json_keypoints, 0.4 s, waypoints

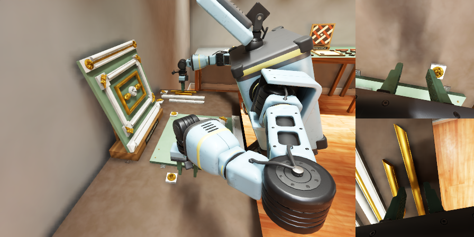R 518 -551 35, 0 0 -100, 1 -100 0, 34. L 323 371 101, 0 0 -100, 100 -1 0, 46. Base. Camera 244 796 623, 20 -81 -54, -98 -21 -5
{"right": {"points": [518.0, -551.0, 155.2, 517.5, -523.6, 35.3, 518.3, -577.9, 35.2]}, "left": {"points": [322.6, 371.3, 221.0, 356.0, 370.5, 101.1, 290.2, 371.1, 100.9]}, "base": [0.0, 0.0, 0.000]}

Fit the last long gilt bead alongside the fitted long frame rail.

{"right": {"points": [518.1, -550.8, 154.6, 517.8, -523.4, 34.6, 518.4, -577.6, 34.5]}, "left": {"points": [299.4, 451.8, 218.1, 332.7, 451.6, 98.2, 266.9, 452.3, 98.0]}, "base": [0.1, -0.1, 0.000]}
